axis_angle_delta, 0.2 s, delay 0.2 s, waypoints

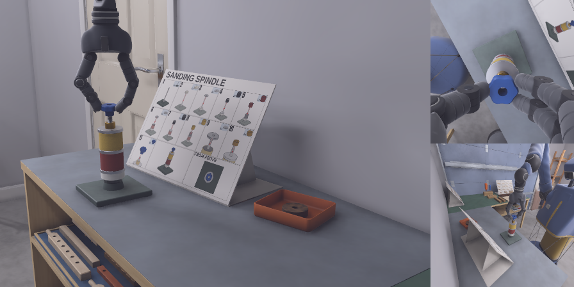R 615 148 222, -1 1 -100, 99 -11 -1, 29, tips 0 -27 176, 15 26 178, -15 25 177. Base. Camera 593 -1005 425, 22 94 -26, 97 -23 1

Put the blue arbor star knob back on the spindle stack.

position: -0.1 0.0 -1.2; gripper: 1.4; thumb: 0.0 1.3 -0.5; index: 0.0 -1.1 -0.3; middle: 0.0 -0.9 -0.3
base: 0.0 0.0 0.0
